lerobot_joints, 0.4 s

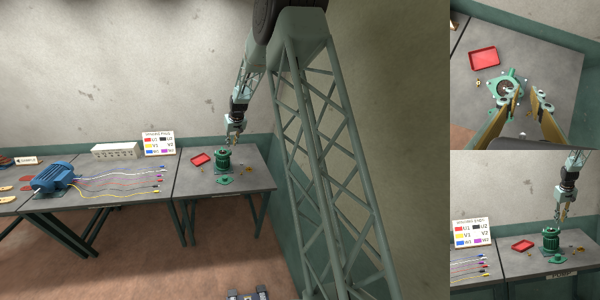R joints -3 40 97 3 24 -9, 946 57 224, 33 4 -94, 17 -98 2, 32. Torso joints 157. Camera 67 200 803, 81 -9 -58, -11 -99 0
{"j1.pos": -3.2, "j2.pos": 39.9, "j3.pos": 96.9, "j4.pos": 2.6, "j5.pos": 23.8, "j6.pos": -9.2, "grip.pos": 18, "t1.pos": 157.0}

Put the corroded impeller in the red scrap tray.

{"j1.pos": -7.3, "j2.pos": 39.2, "j3.pos": 101.6, "j4.pos": 0.0, "j5.pos": 15.1, "j6.pos": -0.2, "grip.pos": 18, "t1.pos": 156.9}
